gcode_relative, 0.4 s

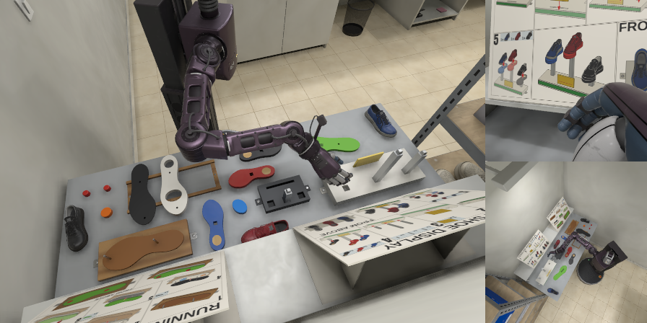R 565 -395 989, 67 36 -65, 50 -86 4, 36, tips 13 15 105, 17 63 106, 4 64 105, -10 64 102, -23 66 92. Base. Camera 400 -833 1640, -17 51 -84, 97 25 -4

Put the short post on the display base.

G91 G1 X-79.2 Y-38.7 Z-14.9 A0.1 B0.8 C-0.2 S36.1
